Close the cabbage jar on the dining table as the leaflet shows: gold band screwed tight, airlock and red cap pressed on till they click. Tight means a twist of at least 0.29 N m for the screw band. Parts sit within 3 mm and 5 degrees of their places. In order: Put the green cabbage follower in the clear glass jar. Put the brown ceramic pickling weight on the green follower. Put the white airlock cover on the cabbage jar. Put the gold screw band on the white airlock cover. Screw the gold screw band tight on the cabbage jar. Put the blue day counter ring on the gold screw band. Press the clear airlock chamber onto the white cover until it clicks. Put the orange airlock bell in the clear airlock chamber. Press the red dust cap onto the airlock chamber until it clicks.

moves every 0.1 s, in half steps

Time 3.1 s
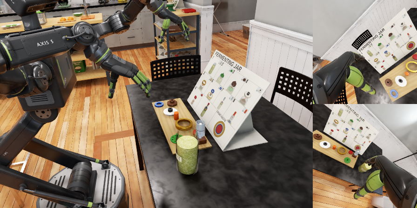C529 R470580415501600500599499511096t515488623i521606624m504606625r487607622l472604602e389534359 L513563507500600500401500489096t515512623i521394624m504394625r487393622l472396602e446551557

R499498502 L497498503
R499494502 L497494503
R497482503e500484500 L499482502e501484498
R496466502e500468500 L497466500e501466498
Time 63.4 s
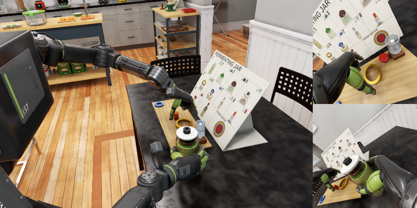C529 R516626397507526596600500492071t515505624i521590626m504591625r488591621l472587609e451596289 L519634460500600500404500473072t515512623i515394624m506456574r490460566l479461559e432574496

hold
hold
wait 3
L500496497
hold
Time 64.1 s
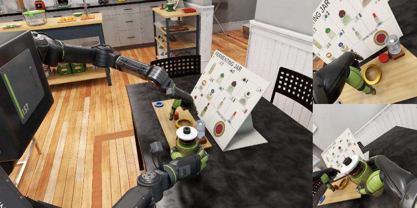C529 R516626397507526596600500492071t515505624i521590626m504591625r488591621l472587609e451596289 L519634460500600500404500473072t515512623i515394624m506456574r490460566l479461559e432574496

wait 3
Li501500500m499500504
Li504500500m499498521
Li507500500m498477542
Li507499500m500445544
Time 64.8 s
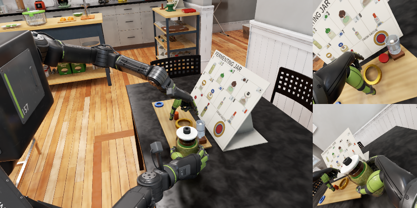C529 R516626397507526596600500492071t515505624i521590626m504591625r488591621l472587609e451596289 L519634460500600500404500473073t515512623i519395624m505453598r490460566l479461559e432574495

Lm501447527
Lm502462507
Lm501483500
hold
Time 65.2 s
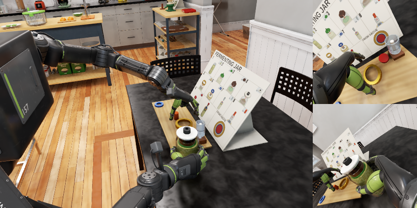C529 R516626397507526596600500492071t515505624i521590626m504591625r488591621l472587609e451596289 L519634460500600500404500473096t515512623i524394624m506396625r490460566l479461559e432574495

hold
hold
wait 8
Rt501516499i499493500m501494500r499496501 L497508497t500495502i500506502m500505500
Rt501525498i499489500m501492500r499495501 L496520499
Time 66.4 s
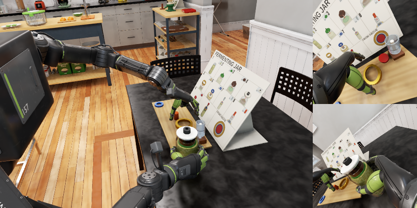C529 R516626397507526596600500492071t515505624i521590626m504591625r488591621l472587609e451596289 L519634460500600500404500473096t515512623i524394624m506394625r490460566l479461559e432574495

Rt501528497i499487500m501491500 L496532499i500504501m500501500
Rr500496500 L497534497t500493502i500503501m500500501
L497532497t499500500i500499500m500501500
Ri500487500m500491499 L498524499t500496501i500502501m500504500
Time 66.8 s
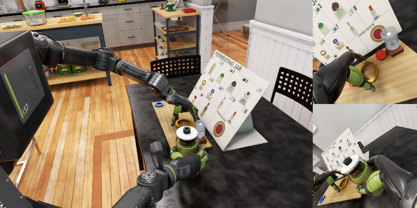C529 R515626397507526596600500493069t515506624i520589626m505590626r487591622l472587609e451596290 L518642460500600500404500473091t515505625i524400626m506397626r490460566l479461559e432577494

L498514499t500499499i500503499
L498504499t500492500i500509500m500512500
Lt500493499i500508499m500512500
Lt500492499i500509499m500511499
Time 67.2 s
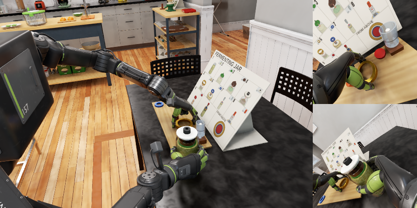C529 R515626397507526596600500493069t515506624i521589626m504590626r487591622l472587609e451596290 L518644460500600500404500473075t515498625i523408626m506409626r490460566l479461559e432578493

Lt500496500i500502500m500502500
Lt500486501i500504501m500505500r500500497l500500498
L498498499t501475500i499509501m500510499
Li499511500m500512498r500500497l501500497
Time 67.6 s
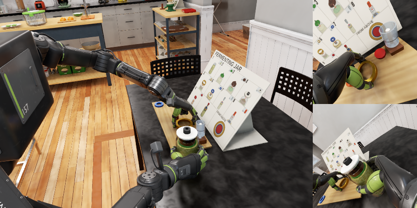C529 R515626397507526596600500493069t515506624i521589626m504590626r487591622l472587609e451596290 L518644460500600500404500473070t515494625i524410626m506410625r490460564l479461558e432578493

L498496499t501476498i499513500m500514498r500500497l501499497
L498482499
L499462494500498500500r500500497l500500498
L498440480500494500500r500500497l500500498
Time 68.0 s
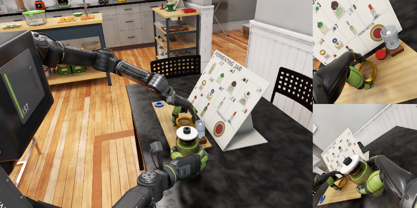C529 R516626397507526596600500493069t515506624i521589626m504590626r487591622l472587609e451596290 L518640459500600500404500472069t515494625i524411626m506410625r490460561l479460555e432577494

L495428462500490500500e522478495
L496420442500486500500r500499497l500499498
L495418428500482500500
L494420417502480501500
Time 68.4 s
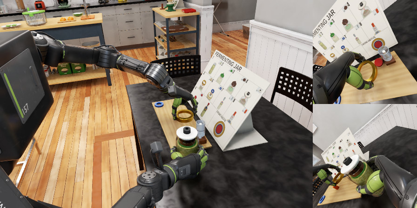C529 R515626397507526596600500493069t515506624i521589626m504590626r487591622l472587609e451596290 L518625448500600500407500463069t515494625i524411626m506410625r490459557l479460552e438574491

L494424414502480501500r499499499l500499499
L495430410500480500500
L495434410500480500500e563484430
L493438406502480501500r500499499l500499499e564482420
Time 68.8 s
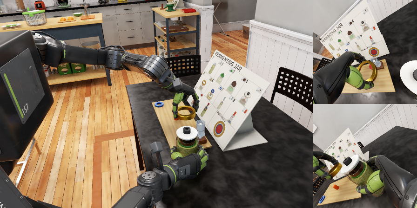C529 R516626397507526596600500493069t515506624i521589626m504590626r487591622l472587609e451596290 L517611432501600500413500451069t515494625i524411626m506410625r490458556l478459551e451572478

L492442403502480501500e561482411
L492452400500480500500e555480405
Rr501495500 L491462404500482500500e548464415
L492478416500490500500e539454428
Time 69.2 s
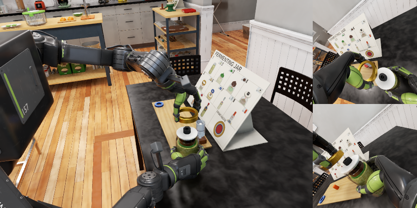C529 R516626397507526596600500493069t515506624i521589626m504590626r487591622l472587609e451596290 L516599408500600500422500437069t515494625i524411626m506410625r490457556l478458551e463566459

L495496434500496500500e526458446
L496512458e514470470
L497522479e507482485
L496516492e504492493
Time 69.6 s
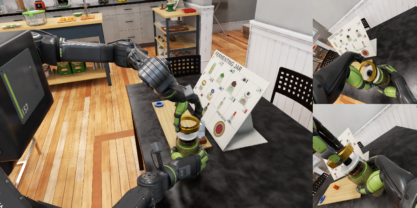C529 R516626397507526596600500493069t515506624i521589626m504590626r488591622l472587609e451596290 L515602398500600500424501435069t515494625i524411626m506410625r490457556l478458551e466560451

L497504500
hold
hold
hold
hold
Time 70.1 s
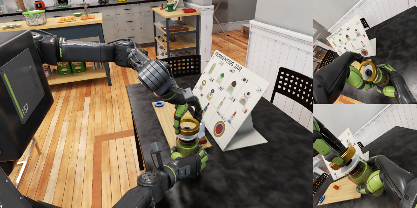C529 R516626397507526596600500493069t515506624i521589626m504590626r488591622l472587609e451596290 L515602398500600500424500436069t515494625i524411626m506410625r490457556l478458551e466559452

hold
L497498503
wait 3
L497500500
L497504500e501496498
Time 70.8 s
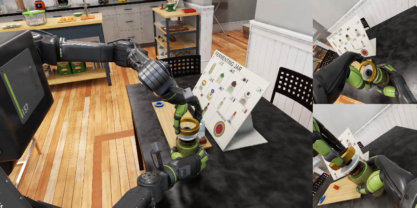C529 R516626397507526596600500493069t515506624i521589626m504590626r488591622l472587609e451596290 L515603398500600500424500436069t515494625i524411626m506410625r490457556l478458551e466559452

L497506500e503486500
L496506502e503486500
L496508502e501496498
L499508502e500500500
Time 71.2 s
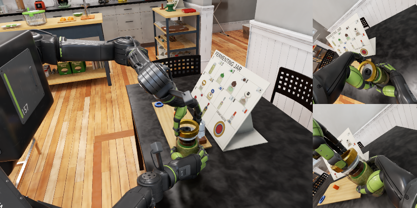C529 R516626397507526596600500493069t515506624i521589626m504590626r488591622l472587609e451596290 L515605398500600500424500436069t515494625i524411626m506410625r490457556l478458551e467558452

L499508502
L499506502
L497506500
L497508500
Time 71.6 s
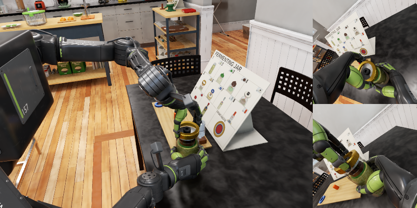C529 R516626397507526596600500493069t515506624i521589626m504590626r488591622l472587609e451596290 L515607398500600500424500436069t515494625i524411626m506410625r490457556l478458551e467558452

L497508500
L499508502
L499506502
L497504500
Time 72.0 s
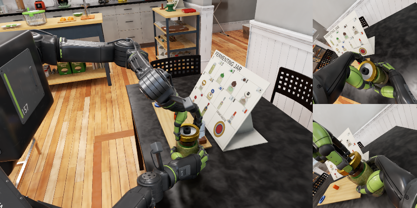C529 R516626397507526596600500493069t515506624i521589626m504590626r488591622l472587609e451596290 L515608398500600500424500436069t516494625i524411626m506410625r490457556l478458551e466559452

L497498500
hold
hold
L496498502
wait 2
L496500502500524500500
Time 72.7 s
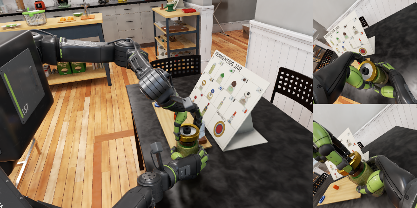C529 R516626397507526596600500493069t515505624i521589626m504590626r488591622l472587609e451596290 L515608398500600500424500436069t516494625i524410626m506410625r490457556l478458551e466559452

L497502503500552500500
L497502503500578500500
L497502503500594500500e473484579
L496502502500602500500
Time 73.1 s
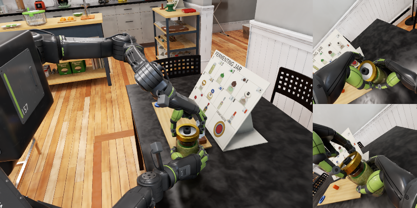C529 R516626397507526596600500492069t515506624i521589626m504590626r488591622l472587609e451596290 L515609398500600500400500492069t516494625i524410626m506410625r490457556l478458551e463557465

L496502502500602500500
L496502502500596500500
L497502500500590500500e482480534
L497502500500584500500
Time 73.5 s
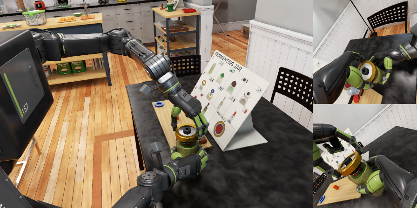C529 R516626397507526596600500492069t515506624i521589626m504590626r488591622l472587609e451595290 L515609398500600501418499558069t515494625i523411626m506410625r490457556l478458551e457554476

L499500502498578499500
Rt502528497m499491499 L499502502497574500500
L499502502500574500500
L497502500500576500500
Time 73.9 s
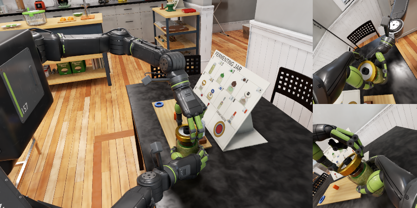C529 R516626397507526596600500492069t515506624i521589626m504590626r487591622l472587609e451595290 L515609398501600501462500592069t516494625i523411626m506410625r490457556l478458551e457555476

L497502500500580500500e523512460
L497502500502590501500t499476498m501513499
L497502500502600501500
L497502500502604501500
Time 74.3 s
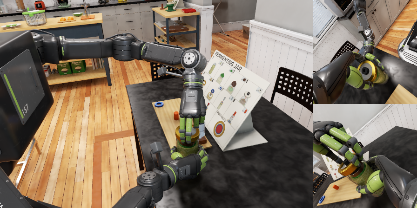C529 R516626397507526596600500492069t515506624i521589626m504590626r487591622l472587609e451596289 L515609398501600500529500596069t515495625i524411626m506410625r490457556l478458551e463558464

L496502499502598501500
L496502499502580501500
L496502499502558501500t501484500i499507500m500508500
L494502501502532501500t500496500i500501500m500502500
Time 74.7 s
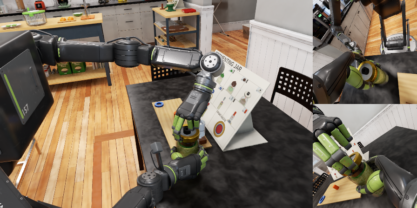C529 R516626397507526596600500492069t515506624i521589626m504590626r487591622l472587609e451596289 L515609398500600499572500569070t515496625i524412626m506411625r490457556l478458551e468556443

L494502501503512500500t500501500i500498500m500498500
L496502502503500500500t500502500i500496500m500495500
L496500502500486500500t500505500i500492500m500491500r500500501l500500501e500498516
L496498502500462500500t500507500i500493500m500492500r500500503l500502503
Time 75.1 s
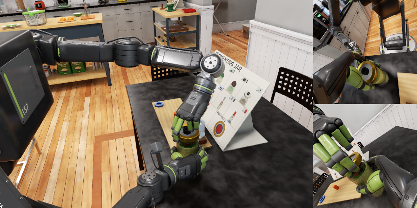C529 R516626397507526596600500493069t515506624i521589626m504590626r487591622l472587609e451596290 L515609398500600500569500573082t515501625i524405626m506404626r490458556l478458551e469556443

L497498503500438500500t500506500i500495500r500503505l501503504
L497498503500416500500t500503500r500502506l501501503e472512602
L497496503498400499500r500501503l501502503
L499494502498394499500r500500502l501502503e460492602
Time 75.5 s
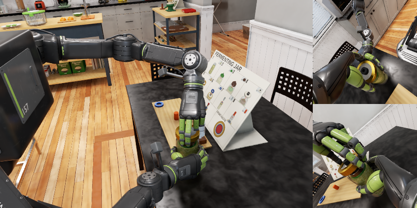C529 R516626397507526596600500492069t515506624i521589626m504590626r487591622l472587609e451596290 L515610398500600501511499599089t515506625i524402626m506401625r490460562l479461556e463558463

L500494500498398499500r500500502l501501503e469456578
L498496499498416499500e483424548
L497496500498430499500r500500502e490420525
L497498500498436499500r500500502l500500501
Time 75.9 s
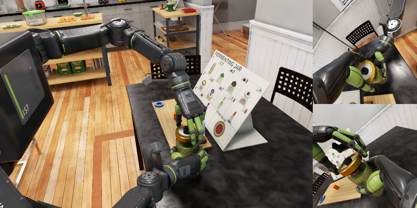C529 R516626397507526596600500493069t515506624i521589626m504590626r487591622l472587609e451596289 L515610398500600501452499588089t515506625i524402626m506401625r490460564l479461558e459545475

L497496500498438499500r500500502l500500501
L497498500500438500500e500472497
L498496499499438502500l500499501
L498498499499434502500
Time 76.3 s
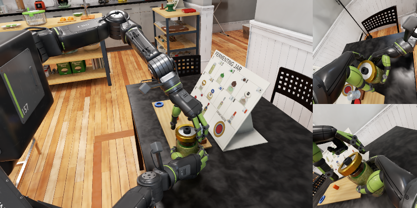C529 R516626397507526596600500493069t515506624i521589626m504590626r487591622l472587609e451596290 L515610398499600500418499557089t515506625i524402626m506401625r490460566l479461559e458538475

L498498499500424500500
Rt501528497 L498496499500414497500e521506463
L498496499500404497500
L498498499500396500500e533506426
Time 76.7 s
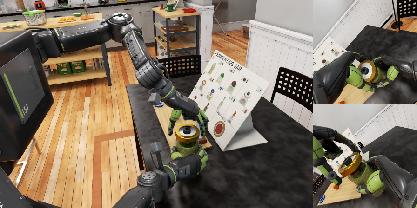C529 R515626397507526596600500493069t515506624i521589626m504590626r487591622l472587609e451596290 L515609398500600500400500495089t515506625i524402626m506401625r490460566l479461560e462539467

L500498500500392500500
L498498499502392501500e531516403
L497500500502390501500
L497498500502394501500t500498500i500501500m500503500e517524408
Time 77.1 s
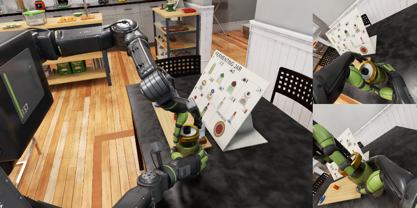C529 R516626397507526596600500493069t515506624i521589626m504590626r487591622l472587609e451596290 L515609398501600500435500424089t515506625i524402626m506401625r490460566l479461560e468542449

L494500501502408501500t500489500i500510500m500512500
L494500501502428501500
L496498502500458500500t500491499i500509499m500505500
L497498500500484500500t500501500i500498500
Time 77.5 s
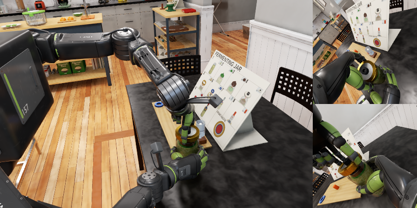C529 R516626397507526596600500493069t515505624i521589626m504590626r487591622l472587609e451596290 L515609398501600500473501404072t515497624i524410625m507410626r490460566l479461560e470547437

Lt501491500i499502500m500506499r500500498l500500499
Lt501480500i499508501m499511499r500500497l500500497
L496498502499502502500t501475499i499512500m499514498l501500497
L497498503500522500500r500500497
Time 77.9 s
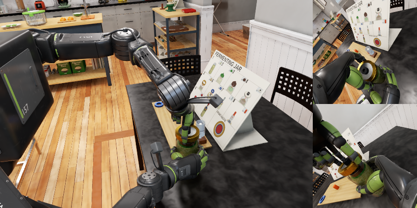C529 R515626397507526596600500493069t515505624i521589626m504590626r487591622l472587609e451596290 L515609398500600500471500404069t516495625i524410626m506410625r490460563l479461557e470547437

L499498502500550500500t500475498i499513500m500516498r500500497l501499498e497482534
L499498502500576500500l500500498
L497498503500596500500r500500497l500500498
L496498502500606500500l500500498e482474587
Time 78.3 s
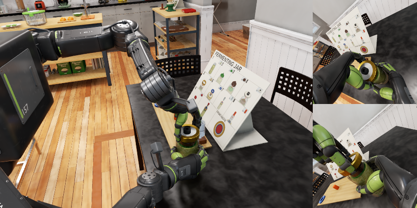C529 R516626397507526596600500493069t515506624i521589626m504590626r487591622l472587609e451596290 L515610398500600500422500438069t515495625i524411626m506411625r490460560l479460554e468542448

L497498500500608500500r500499497l500499498
L497498500500608500500e471486588
L497498500500606500500r500499498l500499498
L497498500500600500500e470488564
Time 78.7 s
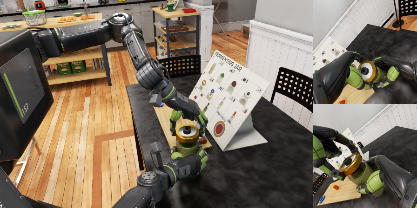C529 R516626397507526596600500492069t515505624i521589626m504590626r487591622l472587609e451596290 L515610398500600501401500513069t515495625i524410626m506411625r490459557l478459552e463539466

L496500499499590502500
L494500501499580502500t499475498r499499499l500499499e484480526
L496498502499570502500
L497498500499562502500
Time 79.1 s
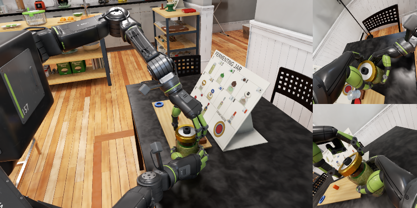C529 R516626397507526596600500492069t515505624i521589626m504590626r487591622l472587609e451596289 L515610398500600501424500565069t514494625i524410626m506410625r490458556l478458551e459535473

L499500502499558502500
L499498502499560502500e499550510
L497498500499562502500e501578506
L497498500500564500500t502475498r500499500e502588494
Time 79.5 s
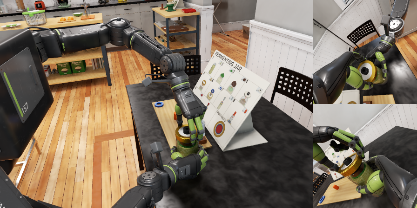C529 R516626397507526596600500492069t515505624i521589626m504590625r487591622l472587609e451595290 L515610398500600500460500592069t513495625i524411626m506411625r490458556l478458551e458544475

L497498500500570500500
Rt500528497m501491500 L497498500502582501500
L497500500502594501500
L497500500500604500500
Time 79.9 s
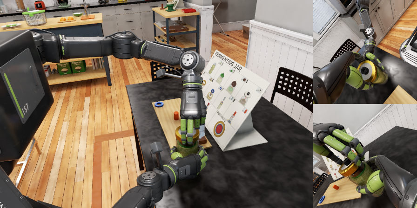C529 R516626397507526596600500492069t515505624i521589626m504590626r488591622l472587609e451595290 L515610398500600500523500597069t514495625i524411626m506411625r490457556l478458551e463556466

L496500499500604500500
L496498499501588498500
L494498501503568500500t502480499i499509500m500511499
L494498501503540500500t500493500i500502500m500503500
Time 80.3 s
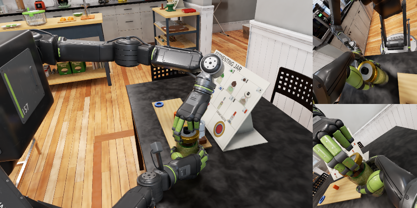C529 R516626397507526596600500492069t515505624i521589626m504590626r488591622l472587609e451595290 L515610398500600499573501569070t514496625i523412626m506412626r490457556l478458551e468556444

L496498502503516500500t499500500i500498500m500498500
L497498503501500498500t499502500i500496500m500496500
L497498503501490498500t500503500i500494500m500494500
L497498503501468498500t501507500i500493500m500491500r500501502l501502502
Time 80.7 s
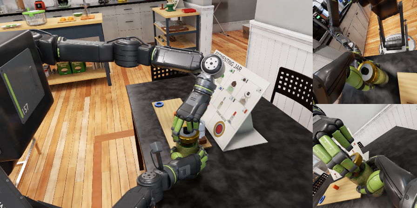C529 R516626397507526596600500492069t515505624i521589626m504590626r488591622l472587609e451595290 L515610398500600500573500569077t513500624i524408626m506408626r490457556l478458551e469556442

L497498503501444498500t501507500i500494500r500502506l500501503e490504578
L499500504501418498500t501504500r500502506l501502506
L497498503500402500500r500500502l500501503
L499496502498396499500r500500502l501502503e462490601
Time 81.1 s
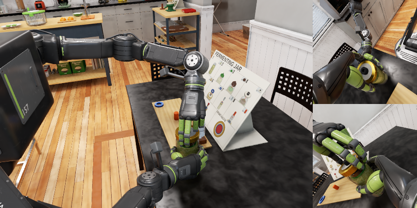C529 R516626397507526596600500492069t515505624i521589626m504590626r488591622l472587609e451595289 L515610398500600501516499599090t515506624i524402626m506401626r490459562l478460556e464557462

L499496502498398499500r500500502l501501503e464468584
L498496499497410497500r500500503e474444559
L498496499497428497500r500500502
L497498500498438499500r500500502
